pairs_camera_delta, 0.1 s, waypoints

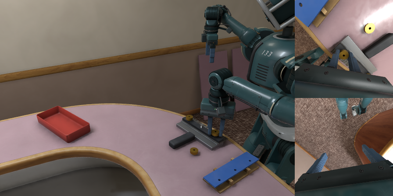R 314 -210 1295, 5 89 45, -5 45 -89, 110. L 247 122 932, 4 89 46, -93 -13 35, 28. Base. Camera 590, -5 -89 -45

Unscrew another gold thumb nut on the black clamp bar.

R: position x=+0 y=+0 z=+0 | L: position x=+0 y=+0 z=+0 rotation rx=-1.5 ry=-26.6 rz=-13.5 grip=-5 | base forward=+0 left=-1 turn_left=+0.0
